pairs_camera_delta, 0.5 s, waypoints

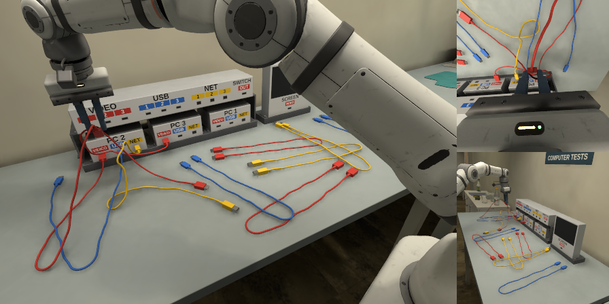R -300 -60 564, -2 78 63, -90 27 -35, 18. Camera 412, -5 -85 -53

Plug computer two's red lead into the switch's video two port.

position x=+16 y=+36 z=-42 rotation rx=-6.8 ry=+2.3 rz=-2.9 grip=-8
